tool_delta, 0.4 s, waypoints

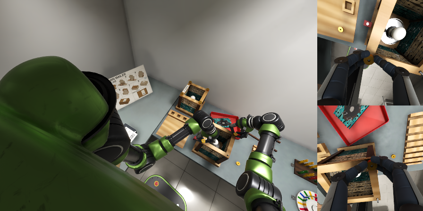R 491 780 331, 1 100 0, 80 -1 -60, 10, tips 0 -13 143, 12 9 143, -12 19 147. L 279 781 282, 0 100 0, 94 0 -34, 11, tips 0 15 144, 12 -9 144, -12 -17 146. Base. Camera 993, 0 82 57, 100 0 0

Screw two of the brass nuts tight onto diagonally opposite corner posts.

R497500499501500541490t500527485i500490495m500469484 L496499500500500540489t500471483i500516493m500525488 B500500500
